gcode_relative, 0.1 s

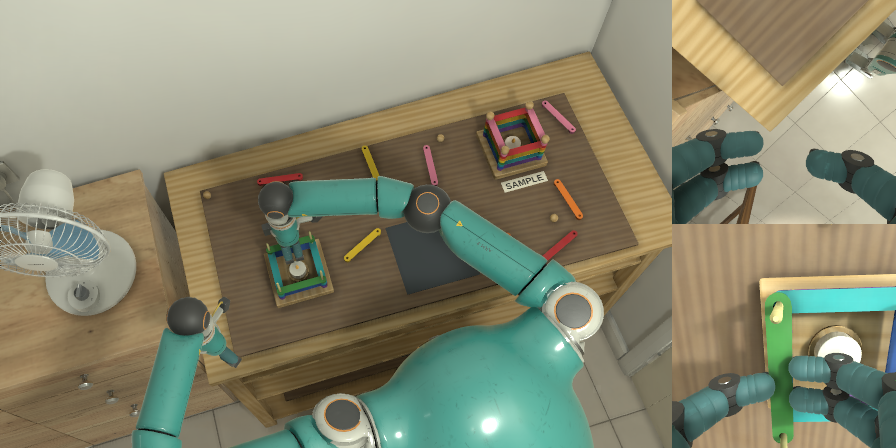R 542 154 76, 1 0 -100, -99 16 -1, 8, tips 0 -15 130, 12 11 131, -12 11 131. L 364 392 154, 1 1 -100, -86 -52 -1, 27, tips 0 23 130, 12 -21 131, -12 -21 131. Base. Camera -129 252 1585, 40 -13 -91, -44 -90 -7

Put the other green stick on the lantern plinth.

T1 G91 G1 X0.0 Y0.0 Z-1.9 A0.0 B0.0 C0.0 S6.9
T1 M100 (thumb) 0.0 -1.5 0.5
T1 M100 (index) 0.0 2.1 1.0
T1 M100 (middle) 0.0 1.4 1.0
